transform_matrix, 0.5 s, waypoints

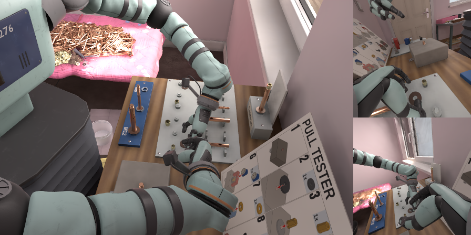R 437 95 176, -78 27 -57, 33 95 0, 21, tips 13 16 104, 13 62 106, 5 37 62. L 393 238 23, -43 -26 -86, -51 86 0, 26, tips 13 -13 90, 13 -66 91, 6 -36 62. Base. Camera 576 -256 668, -27 64 -72, 90 43 4
right matrix: -0.537 0.326 -0.778 0.437 0.188 0.945 0.266 0.095 0.823 -0.003 -0.569 0.176; gripper: 0.021; thumb: 0.013 0.016 0.104; index: 0.013 0.062 0.106; middle: 0.005 0.037 0.062
left matrix: -0.744 -0.511 -0.430 0.393 -0.441 0.860 -0.259 0.238 0.502 -0.003 -0.865 0.023; gripper: 0.026; thumb: 0.013 -0.013 0.090; index: 0.013 -0.066 0.091; middle: 0.006 -0.036 0.062
base: 0.000 0.000 0.000

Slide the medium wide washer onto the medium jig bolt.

right matrix: -0.537 0.326 -0.778 0.437 0.188 0.945 0.266 0.095 0.822 -0.003 -0.569 0.176; thumb: 0.013 0.017 0.104; index: 0.013 0.062 0.105; middle: 0.005 0.037 0.063
left matrix: -0.744 -0.511 -0.431 0.394 -0.444 0.860 -0.253 0.239 0.500 0.003 -0.866 -0.002; thumb: 0.014 -0.012 0.090; index: 0.014 -0.066 0.091; middle: 0.006 -0.037 0.062
